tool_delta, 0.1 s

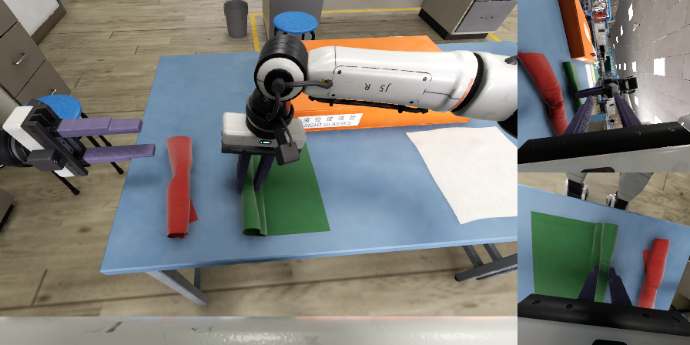R -21 424 270, -19 98 -2, -98 -19 -9, 24. L -202 305 284, 100 0 9, 0 -100 0, 50. Base. Head 0 55. Camera 455, 0 82 57, 100 0 0

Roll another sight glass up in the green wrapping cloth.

R500500499483500500492 L500500500 B500500500
